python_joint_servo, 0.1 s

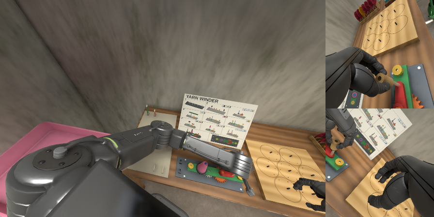R joints 25 100 -51 122 80 -27 5, 403 -372 213, 1 0 -100, 91 43 1, 33, tips 12 16 104, 20 62 105, 5 62 105, -9 34 55, -18 33 50. L joints 54 -3 -87 86 25 -66 48, 422 -205 126, 4 1 -100, -71 71 -2, 14, tips 13 -24 105, 20 -50 105, 6 -52 105, -9 -36 47, -18 -35 43. Torso joints 808. Base. Camera 123 35 699, 61 34 -72, 49 -87 0
right.servo_j([0.443, 1.741, -0.893, 2.135, 1.397, -0.463, 0.090])
right.gripper.move(0.033)
right.move_thumb(0.012, 0.016, 0.104)
right.move_index(0.020, 0.062, 0.105)
right.move_middle(0.005, 0.062, 0.105)
right.move_ring(-0.009, 0.034, 0.055)
right.move_little(-0.018, 0.033, 0.050)
left.servo_j([0.948, -0.057, -1.524, 1.497, 0.440, -1.146, 0.839])
left.gripper.move(0.014)
left.move_thumb(0.013, -0.024, 0.105)
left.move_index(0.020, -0.050, 0.105)
left.move_middle(0.006, -0.052, 0.105)
left.move_ring(-0.009, -0.036, 0.047)
left.move_little(-0.018, -0.035, 0.043)
torso.move(0.808)
base.move(0.000, 0.000, 0.000)

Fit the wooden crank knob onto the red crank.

right.servo_j([0.443, 1.740, -0.893, 2.135, 1.397, -0.463, 0.089])
right.gripper.move(0.034)
right.move_thumb(0.012, 0.017, 0.104)
left.servo_j([0.939, -0.070, -1.529, 1.474, 0.427, -1.131, 0.841])
left.gripper.move(0.000)
left.move_thumb(0.014, -0.037, 0.101)
left.move_index(0.018, -0.044, 0.104)
left.move_middle(0.005, -0.046, 0.102)
left.move_ring(-0.009, -0.035, 0.047)
